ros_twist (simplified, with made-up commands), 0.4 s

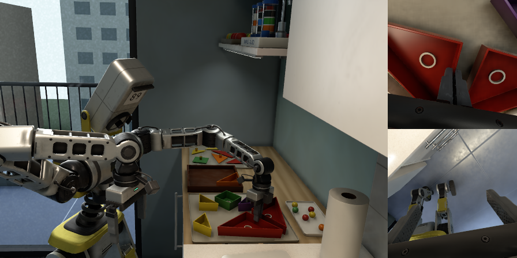R 312 -254 235, 0 0 -100, 0 -100 0, 110. L 545 250 41, -2 -5 -100, 41 91 -5, 2. Base. Camera 736 -854 697, -37 89 -27, 92 39 2

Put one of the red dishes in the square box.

right_twist: {linear: {x: 0.000, y: 0.000, z: 0.000}, angular: {x: 0.00, y: 0.00, z: 0.00}}
right_gripper: {position: 0.110}
left_twist: {linear: {x: 0.000, y: 0.000, z: 0.062}, angular: {x: 0.00, y: 0.00, z: 0.00}}
left_gripper: {position: 0.000}
cmd_vel: {linear: {x: 0.000, y: 0.000}, angular: {z: 0.000}}
